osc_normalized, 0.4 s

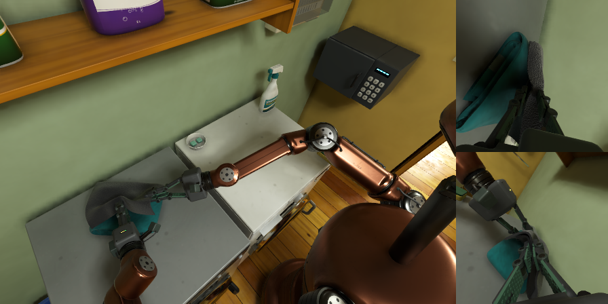R 714 423 145, 46 85 -26, 63 -11 77, 5. L 758 521 97, 91 -14 -39, 38 -6 92, 26. Camera 330 475 842, 42 -43 -80, -65 -76 7

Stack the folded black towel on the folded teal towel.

[0.000, 0.001, 0.000, 0.000, 0.000, 0.000, 1.00, -0.016, 0.009, 0.001, 0.000, 0.000, 0.000, 0.81]
